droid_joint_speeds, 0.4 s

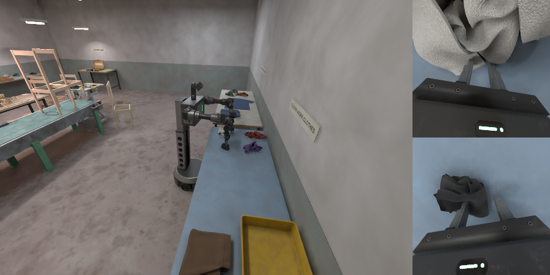R joints 91 -1 -121 87 -67 -1 -24, 504 -70 28, 6 -15 -99, -38 91 -16, 56. L joints 87 26 -114 98 -66 -2 92, 488 196 23, -6 -2 -100, 94 34 -6, 34. Torso joints 751. Base. Camera 811 -1887 1180, -26 82 -50, 95 31 2

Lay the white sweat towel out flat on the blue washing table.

[-0.02, 0.00, -0.01, -0.02, 0.01, -0.01, -0.01, 0.49, -0.03, -0.01, -0.01, -0.03, 0.02, -0.02, -0.02, 0.69, 0.000, 0.000, 0.000, 0.000]
